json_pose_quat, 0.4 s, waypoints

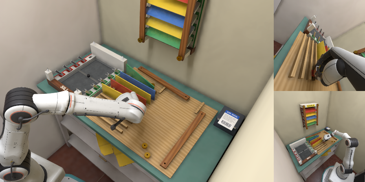R 547 -293 78, 33 -8 -94, 57 81 13, 9, tips 20 52 175, 34 87 178, 9 79 175, -14 57 86, -30 57 78. Base. Camera -129 -638 1034, 64 28 -72, 42 -91 2
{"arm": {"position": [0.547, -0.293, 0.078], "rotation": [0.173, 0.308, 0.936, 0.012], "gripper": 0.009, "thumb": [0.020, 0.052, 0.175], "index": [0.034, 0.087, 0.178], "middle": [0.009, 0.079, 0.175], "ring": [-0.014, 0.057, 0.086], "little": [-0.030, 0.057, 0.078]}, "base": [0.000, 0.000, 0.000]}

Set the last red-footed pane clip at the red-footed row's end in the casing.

{"arm": {"position": [0.547, -0.293, 0.093], "gripper": 0.000, "thumb": [0.023, 0.061, 0.173], "index": [0.032, 0.076, 0.175], "ring": [-0.015, 0.059, 0.080], "little": [-0.030, 0.059, 0.073]}}
